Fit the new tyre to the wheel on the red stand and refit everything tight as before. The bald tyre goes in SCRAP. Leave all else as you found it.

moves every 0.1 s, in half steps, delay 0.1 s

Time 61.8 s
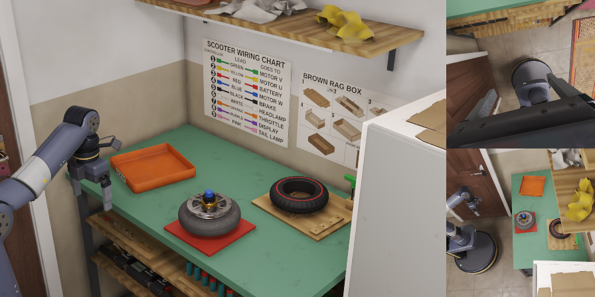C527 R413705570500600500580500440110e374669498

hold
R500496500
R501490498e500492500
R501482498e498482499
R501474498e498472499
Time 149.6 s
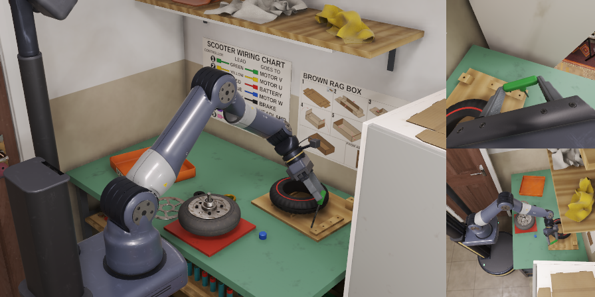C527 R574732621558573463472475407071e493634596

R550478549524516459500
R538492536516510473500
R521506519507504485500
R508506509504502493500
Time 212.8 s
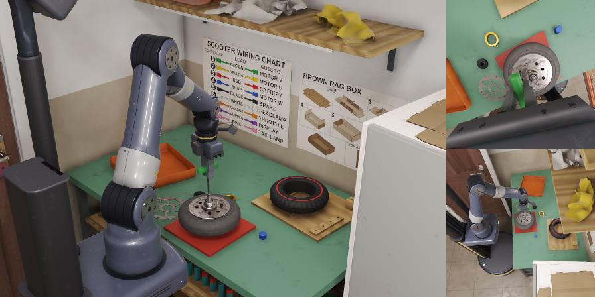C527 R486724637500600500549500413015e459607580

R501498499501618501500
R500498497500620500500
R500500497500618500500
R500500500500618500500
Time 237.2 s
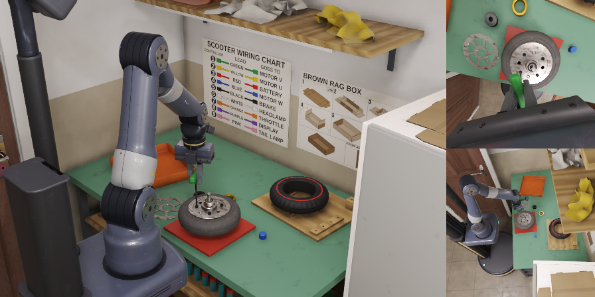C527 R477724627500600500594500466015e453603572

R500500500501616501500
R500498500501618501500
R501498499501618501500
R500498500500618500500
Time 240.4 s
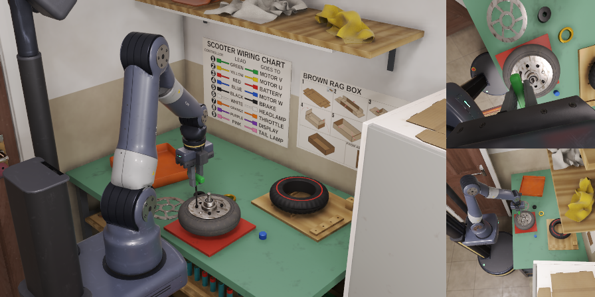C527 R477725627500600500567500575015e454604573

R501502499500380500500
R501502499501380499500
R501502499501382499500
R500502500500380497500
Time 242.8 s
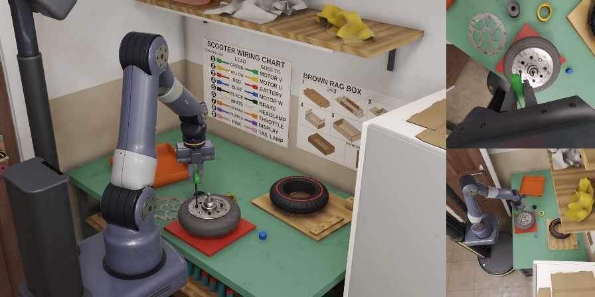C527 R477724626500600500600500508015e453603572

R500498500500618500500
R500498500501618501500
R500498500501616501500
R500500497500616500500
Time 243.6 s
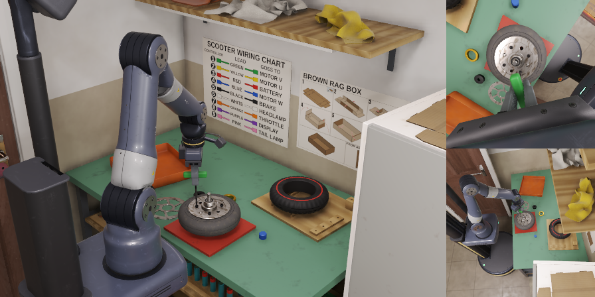C527 R477724627500600500489500401015e453604572

R501498499500616500500
R501500499500618500500
R501502499500610500500
R501508499500568500500
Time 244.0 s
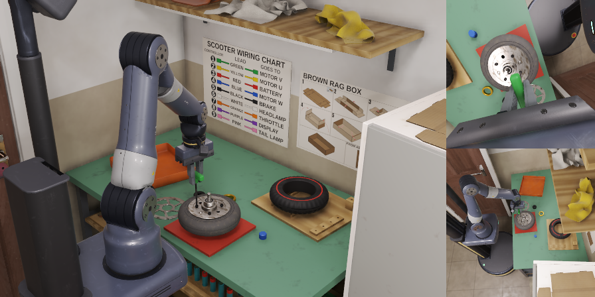C527 R477724627500600500416500445015e453604573

R500510497
R499506499500496500500
R499504499500478500500
R500502497500440500500
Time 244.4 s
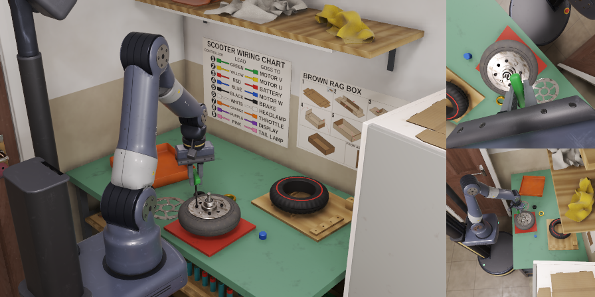C527 R477725627500600500404500471015e454604574

R500502497500404500500
R500502497500384500500
R500502497500382500500
R500502497500382500500
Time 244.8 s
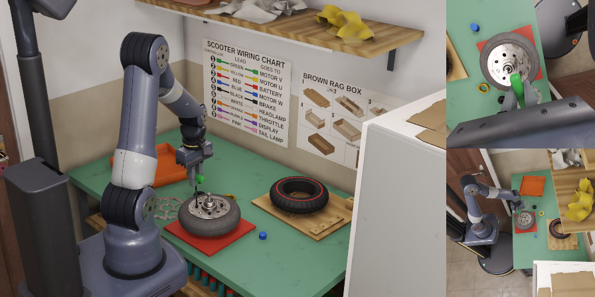C527 R477725627500600500439500421015e454604573

R500502497499384499500
R500502497499380499500
R500502497499382499500
R500502497500382500500
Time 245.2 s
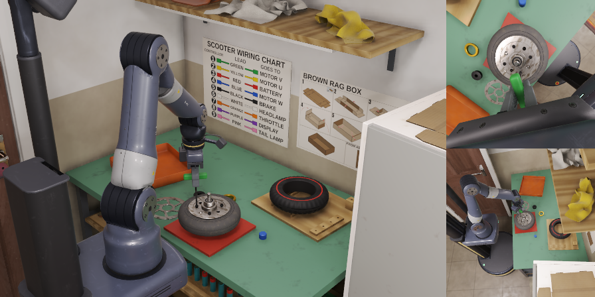C527 R477725627500600500522500402015e454604573

R500502497500382500500
R501502499499380499500
R501502499499382499500
R503502497499382499500
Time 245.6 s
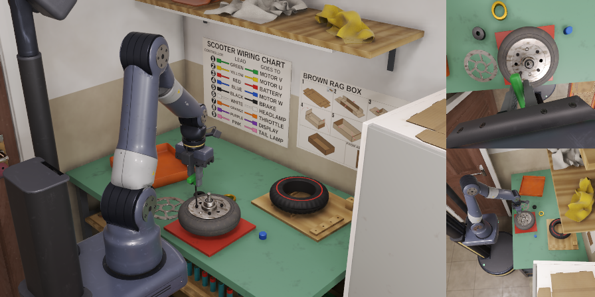C527 R477725627500600500589500455015e454604573

R503502497500380500500
R501502499500382500500
R501502499500380497500
R501502499500380497500
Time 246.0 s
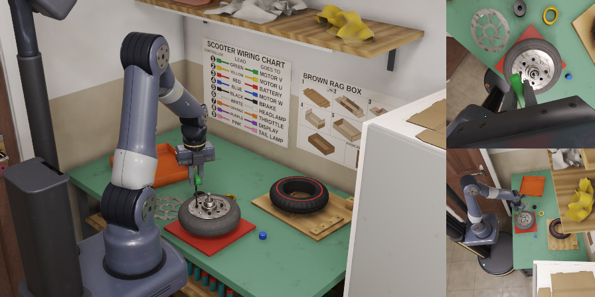C527 R477725627499600500592500539015e454604573

R501502499499380499500
R501502499499380499500
R501502499500380500500
R501502499501382499500
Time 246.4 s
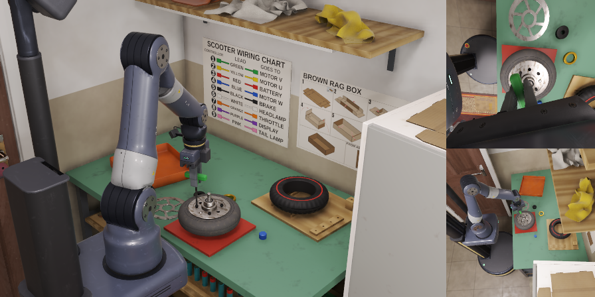C527 R477725627500600500527500596015e454604573

R501502499501382499500
R500502500500380497500
R500502500499390499500
R501502499500430500500
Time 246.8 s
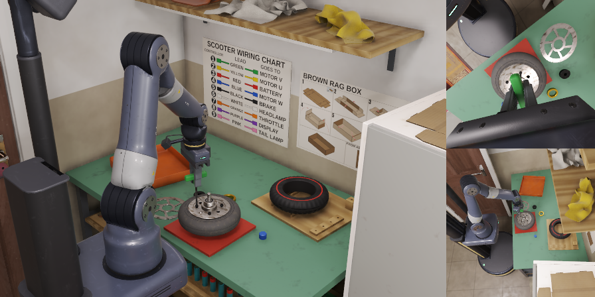C527 R477725627500600500444500583015e454604573

R501502499500474500500
hold
hold
R500494497500506500500
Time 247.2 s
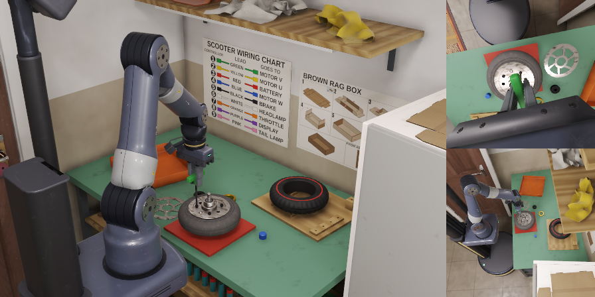C527 R477725627500600500421500561015e454604574

R500488497500518500500
R501490499500554500500
R501494499501592501500
R501498499501610501500
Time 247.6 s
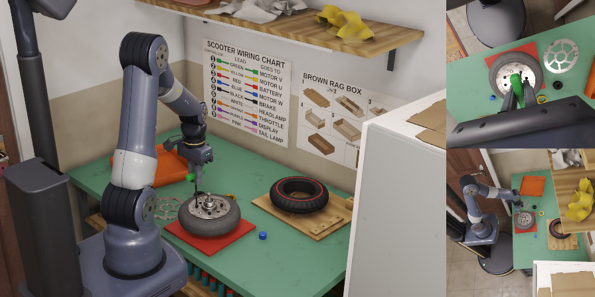C527 R477724627500600500435500576015e454604573

R500500497500614500500
R500500497500612500500
R500498497500614500500
R500498497500612500500
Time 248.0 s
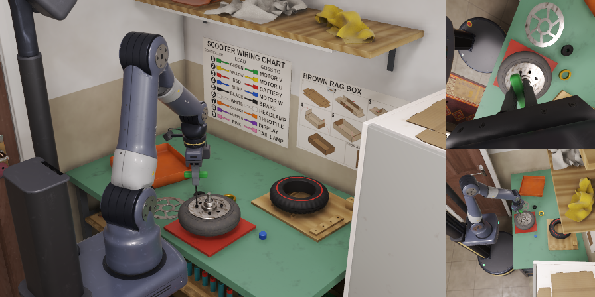C527 R477724627500600500512500599015e453603572

R500498497500612500500
R499500499501614501500
R499500499501614501500
R501500499501614501500
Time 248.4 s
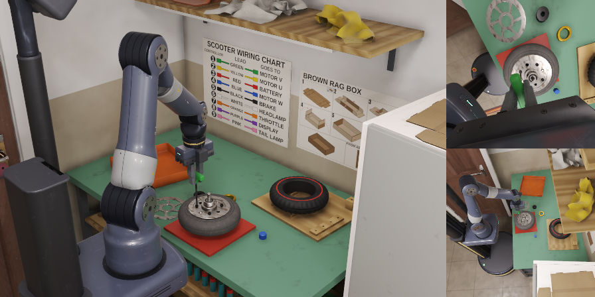C527 R477723626500600500582500557015e453603572

R500498497500612500500
R499498499499614501500
R499498499501614501500
R500500500501614501500
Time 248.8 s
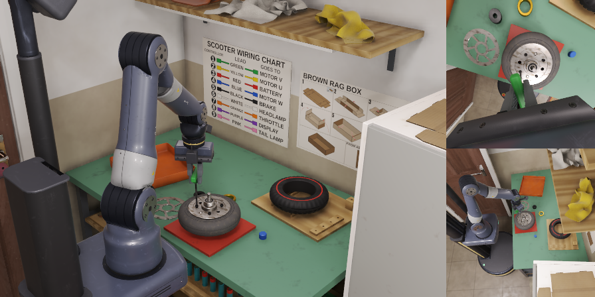C527 R477723626500600500597500475015e453603572

R500500500501612501500
R500500500500612500500
R500498497500612500500
R501500499501612501500
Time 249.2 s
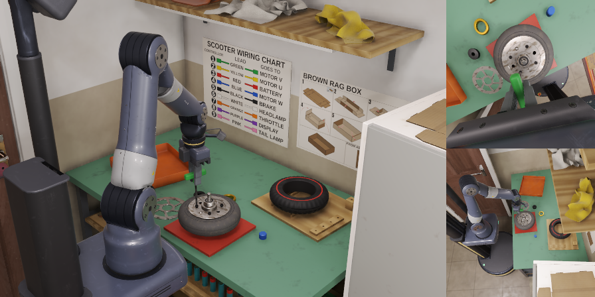C527 R477724627500600500545500411015e453603572

R500502500501604501500
R500506500500566500500
R499510499
R500508497500496500500
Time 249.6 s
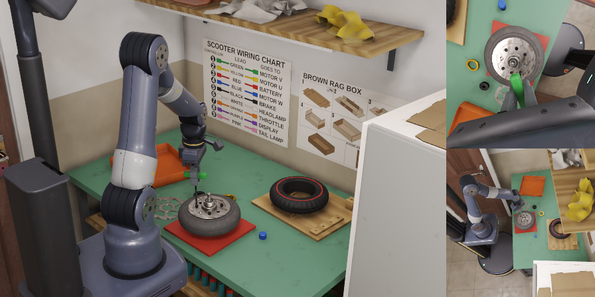C527 R477724627500600500477500403015e454604573

R500502497500480500500
R500502497500444500500
R500502497500406500500
R500502497500390500500
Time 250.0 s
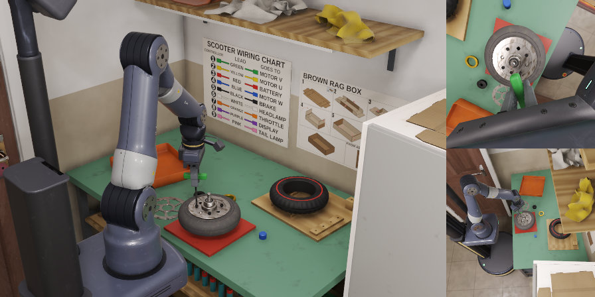C527 R477725627501600500496500400015e454604573

R500502497500384500500
R500502497499386499500
R501502499499386499500
R501502499499386499500
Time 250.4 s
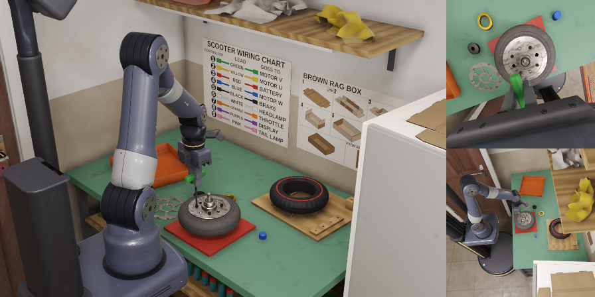C527 R477725627500600501571500430015e454604573

R503502497500384500500
R503502497500386500500
R501502499499386499500
R501502499499386499500
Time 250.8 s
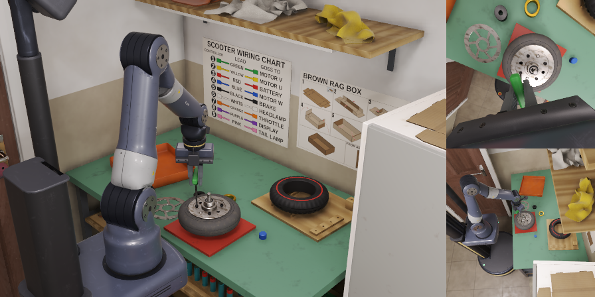C527 R477725626499600501600501507015e454604573

R501502499499386499500
R501502499501386499500
R501502499501386499500
R501502499501384499500
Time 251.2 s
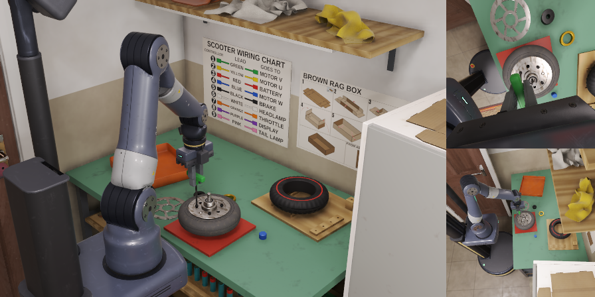C527 R477725627500600500562500579015e454604573

R501502499499386499500
R500502500499386499500
R500502500500386500500
R501502499501384499500
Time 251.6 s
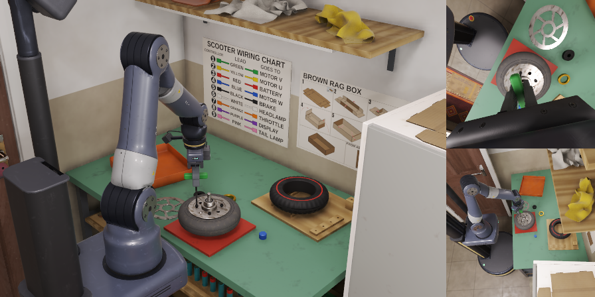C527 R477725627500600500482500598015e454604573

R501502499501394499500
R501502499500434500500
R500502500500476500500
hold
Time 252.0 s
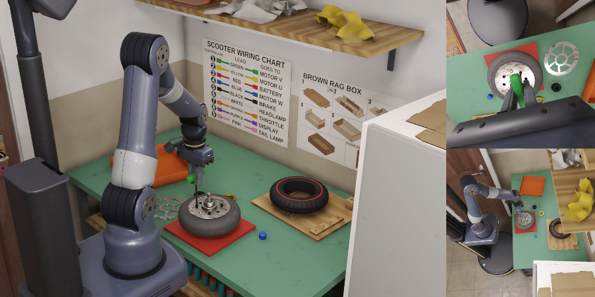C527 R477725627500600500423500563015e454604573

hold
R500490497
R500478497500504500500
R500476497500530500500
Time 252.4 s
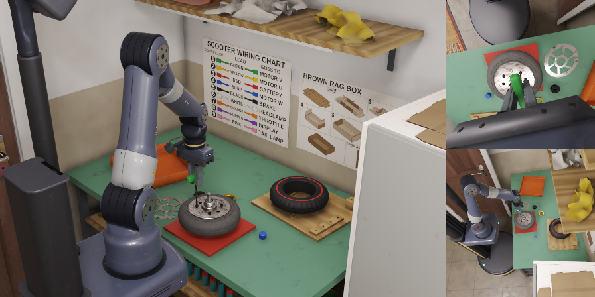C527 R477724627500600500421500562015e454604573

R501482499500562500500
R503488497501588501500
R504490496501604501500
R504490493500612500500
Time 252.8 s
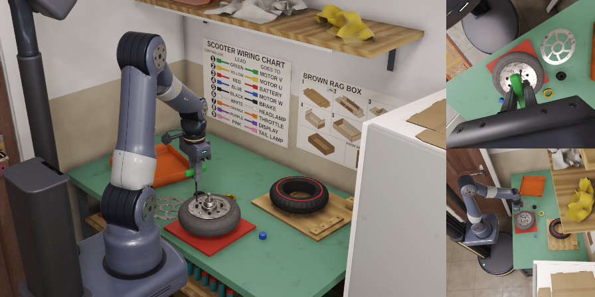C527 R478720627500600500454500589015e452603570

R507492493500614500500
R509494492499612501500
R507496490500614503500
R506496492500614500500
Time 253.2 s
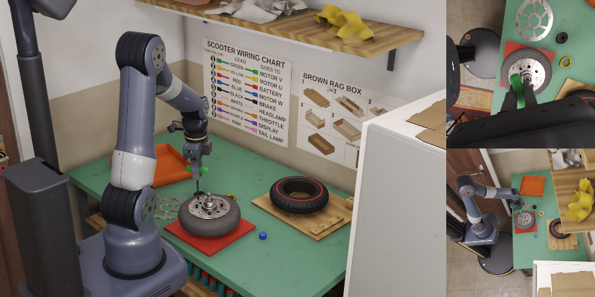C527 R479719625500600500535500594015e452602569

R507496493500614500500
R509496492500614500500
R509496492501612501500
R509498492501612501500
